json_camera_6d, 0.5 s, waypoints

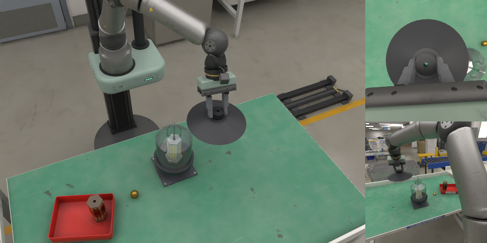R 112 -30 1046, 8 88 47, -96 20 -20, 38. Camera 1087, 2 -65 -76
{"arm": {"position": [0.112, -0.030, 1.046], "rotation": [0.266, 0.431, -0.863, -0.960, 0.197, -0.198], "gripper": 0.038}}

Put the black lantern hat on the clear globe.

{"arm": {"position": [0.002, -0.045, 1.029], "rotation": [0.168, 0.446, -0.879, -0.985, 0.111, -0.132], "gripper": 0.014}}
